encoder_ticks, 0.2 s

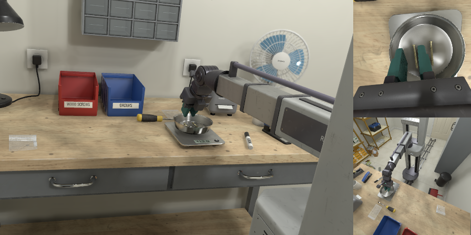R joints -13 116 116 -1 -59 2, 759 155 96, 51 10 -86, 19 -98 0, 22. Torso joints 682. Base. Camera -409 556 498, 90 -28 -33, -25 -96 11
1905,116,116,2036,1379,2072,22,682,0,0,2048

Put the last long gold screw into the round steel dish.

1905,117,117,2037,1372,2071,22,709,0,0,2048
